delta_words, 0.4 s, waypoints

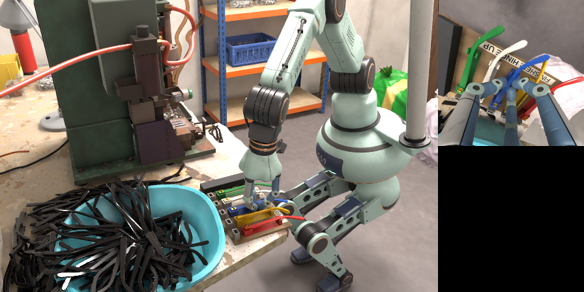R 74 565 723, -7 100 1, 37 4 -93, 8, tips 0 -16 148, 9 5 147, -8 5 147. Base. Camera 593, -1 49 87, 100 3 0

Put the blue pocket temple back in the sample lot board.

R right 0 open 4t500496499i499500499m497499500 B500500500
